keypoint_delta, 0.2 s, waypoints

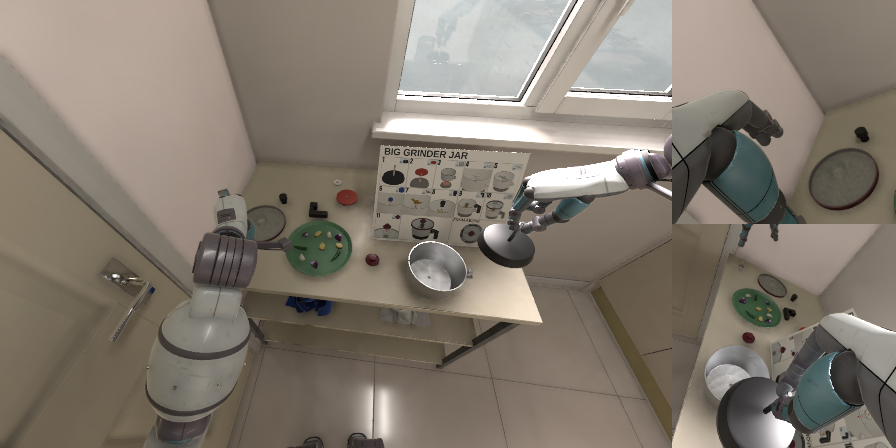R 403 421 337, -1 100 1, -88 -1 48, 0, tips 22 49 152, 25 72 155, 8 56 79. L -237 502 398, -17 91 39, 36 42 -83, 119, tips 21 14 152, 30 -130 154, 6 -130 154. Base. Camera 1511, 0 78 63, 100 0 0

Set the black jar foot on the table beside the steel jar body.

R518560493501500500500500499t502513496i501488496m500500500 L500500501500500499500500499t500500500i500500500m500500500 B500500500
